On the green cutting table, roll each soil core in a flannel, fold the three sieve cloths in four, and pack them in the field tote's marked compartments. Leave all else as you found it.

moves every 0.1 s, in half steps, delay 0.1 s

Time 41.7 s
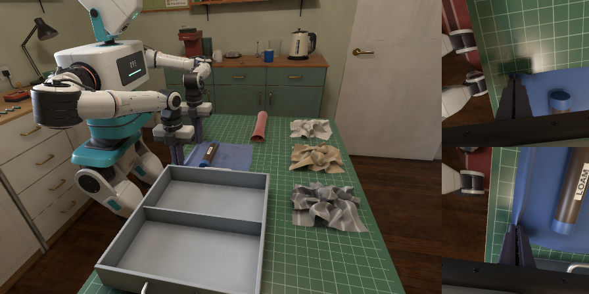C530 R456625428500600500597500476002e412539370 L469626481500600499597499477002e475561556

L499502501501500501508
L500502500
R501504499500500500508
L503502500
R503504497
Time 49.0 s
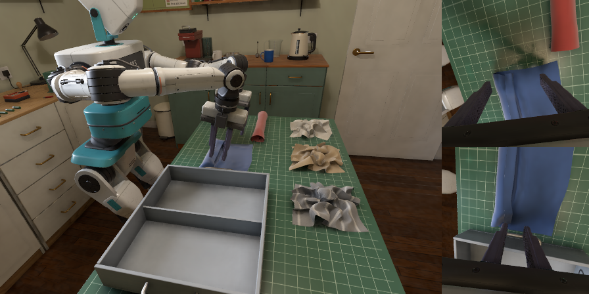C530 R492604418482598506594519472032e434534387 L502608473489599509594514470100e468560526

R525474468499530493500 L501494499512524478500
R528478465500530492500e492486494 L501494499511524476500
R527480464500530492500 L500494497511524476500
R527480464499530490500 L500494497511524476500
R528478463499532490500 L500494497509524478500
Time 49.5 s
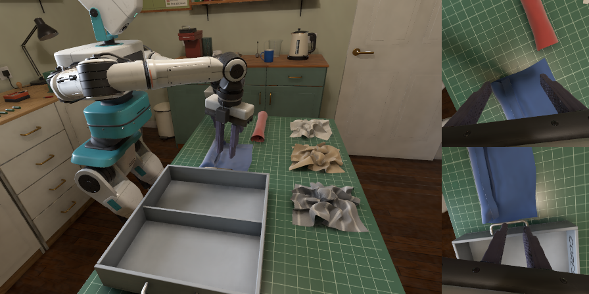C530 R499597409492599510583512446032e431530385 L502606472515597520586497450100e468560527

R529478464500532492500 L500494497511522479500
R529478464500530492500 L499494496512522478500
R528480463499530490500 L499494493511524476500
R527478464499530490500 L500494494511524476500
R528478465499530490500 L500494494511524476500
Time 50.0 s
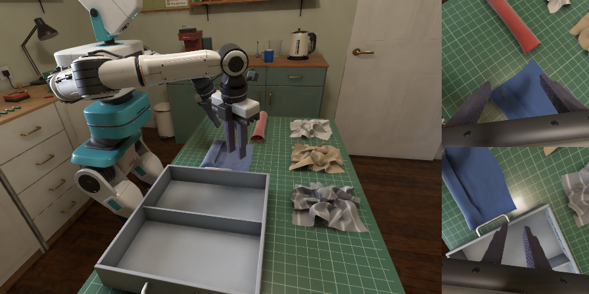C530 R507591399504599511564506424032e430529384 L502605471541588523570485431100e469561529

R531482466499530490500 L500496492509524478500
R532486467500530492500 L498498489511524479500
R529488473500528492500 L495498486512522478500
R525492480500526492500 L492500480511522476500
R523492481499524493500 L491504476511524476500
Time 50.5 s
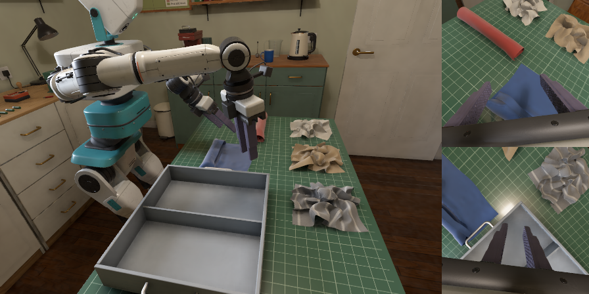C530 R515587390515599508541502409032e430528385 L502604468564574519549480415100e469561529

R523494481499524493500 L491508473511524476500
R525496482499524493500 L492508471509524478500
R526496481499524493500 L494508473509524478500
R527498482500522492500 L491508473511524476500
R525498482500522492500 L491508473511524476500
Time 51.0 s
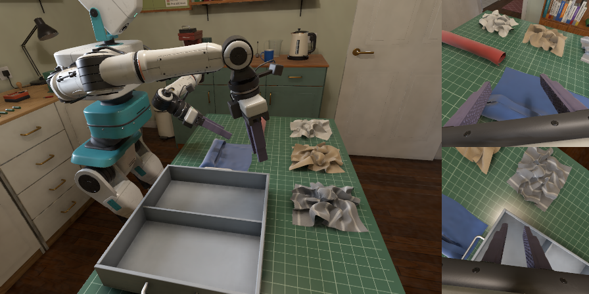C530 R522585385522597504518499402032e432528386 L499606460583556509523481405100e468561526

R525496482499524493500 L490508471511524479500
R527496482500524494500 L490508471511522479500
R527496482500524494500 L490508471511524476500
R526496481499524493500 L490508471511524476500
R525498482499524493500 L488508470511524476500
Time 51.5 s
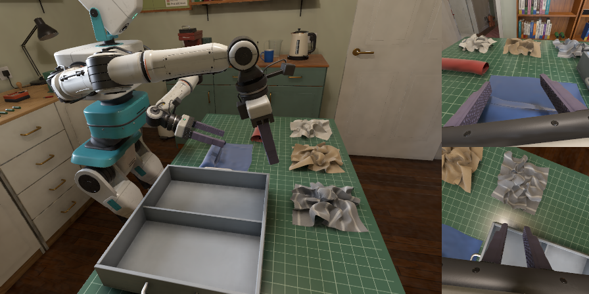C530 R529584380529596498496499400032e435528390 L497608452593535493497489401100e465561522

R525498482500524492500 L488508470509524478500
R522498485499520493500 L489508474508520482500e493512493
R516496488499514496500 L492506483506514486500e496516498
R510496493500508497500 L495504491503508492500e497512500
L499500496503504497500e500504503
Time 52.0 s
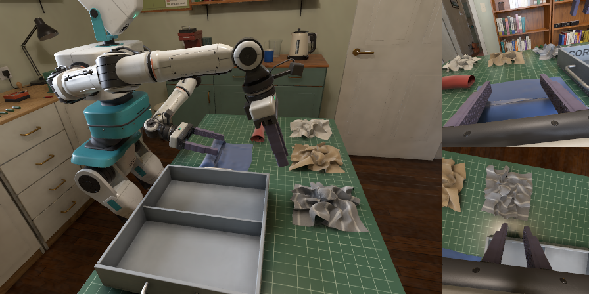C530 R534584376533594492478500403032e438529394 L494610446596519478478499402100e463563519

hold
hold
L500506500
L500510500e498518504
L500516500e498526510
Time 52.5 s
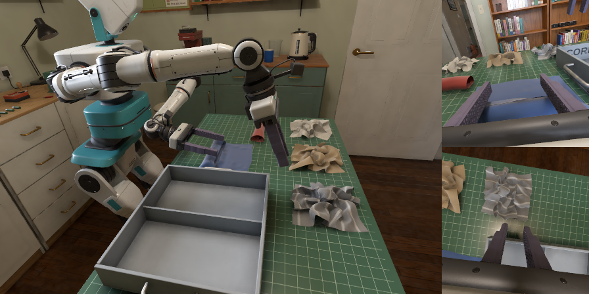C530 R534584376533594492477500403032e438529394 L494610445595519477477500403100e463564519

L500520503e496526507
L499516501e496524507
L500510500e497520506
L501506499e497516506
L504502499e498514507
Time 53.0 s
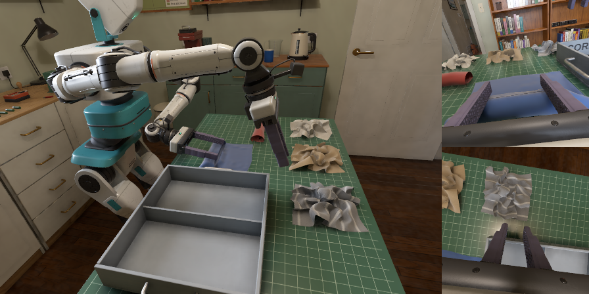C530 R534584376533594492477500403032e438529394 L494614445596519478477500403100e462570521

L509502497e500512508
L516502496e500512508
L523504495e501512510
L526504495e501510510
L527502494
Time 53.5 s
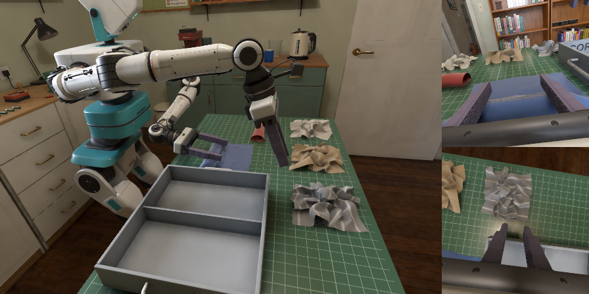C530 R534584376533594492477500403032e438529394 L497615445596519478477500403100e462574523

L529502492
L531504492
L534504493
L536502491
L534502490
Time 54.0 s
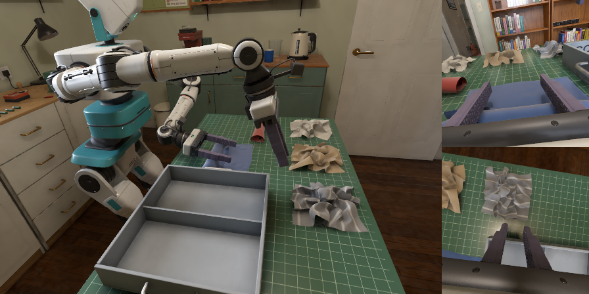C530 R534584376533594492477500403032e438529394 L507616443596519478477500403100e462574524

L533502491
L534502493
L534504493
L533504491
L530504491
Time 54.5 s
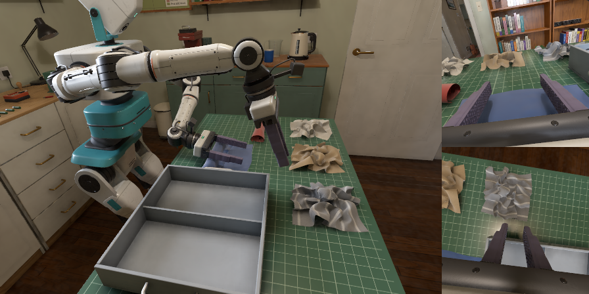C530 R534584376533594492477500403032e438529394 L516617440596519478477500403100e462573523

L530502494
L530502494
L527502494
L521504494
L517502495
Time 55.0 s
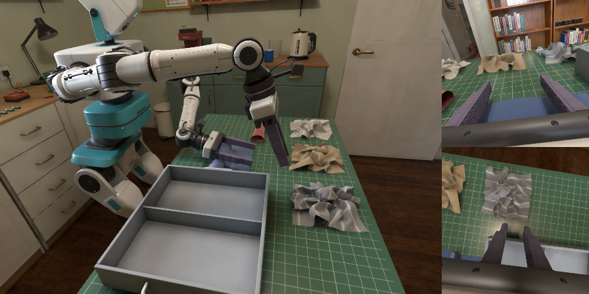C530 R534584376533594492477500403032e438529394 L524617438596519478477500403100e462573522

hold
L503500500
hold
hold
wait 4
L499496501
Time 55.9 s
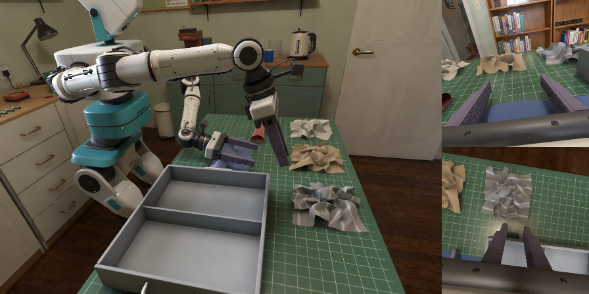C530 R534584376533594492477500403032e438529394 L526618438595519477477500403100e461573522

L493490501
L479484504
L464480509
L449484513
L434488515e505494506
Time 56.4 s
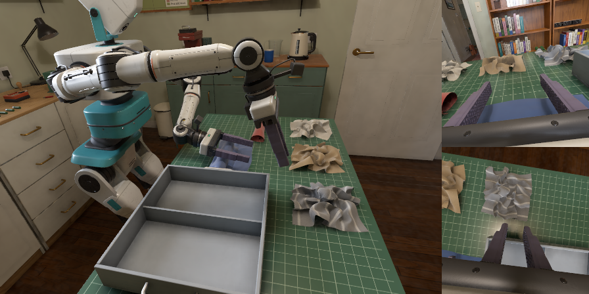C530 R534584376533594492477500403032e438529394 L521614439595519477477500403100e463572523

L430490516e503496500
L433490516
L440492515
L449498513
L467506506
